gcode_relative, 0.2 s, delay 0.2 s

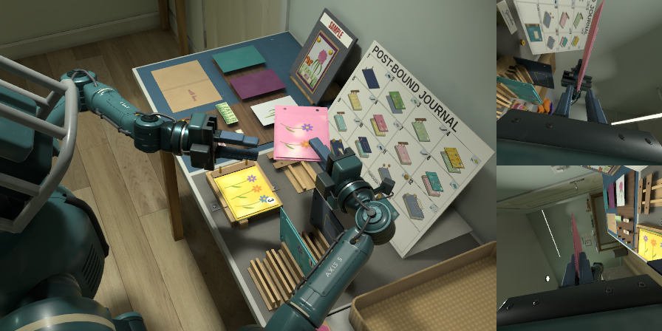R 596 33 255, -2 100 2, -1 2 -100, 4. L 480 77 254, 82 -58 0, 1 0 100, 25. Base. Camera 146 -652 1021, 29 64 -71, 92 -40 0

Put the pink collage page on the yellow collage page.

T1 G91 G1 X-0.3 Y0.4 Z0.3 A0.0 B0.0 C0.0 S0.0
T2 G91 G1 X15.4 Y-12.6 Z0.2 A0.3 B0.1 C0.0 S24.7
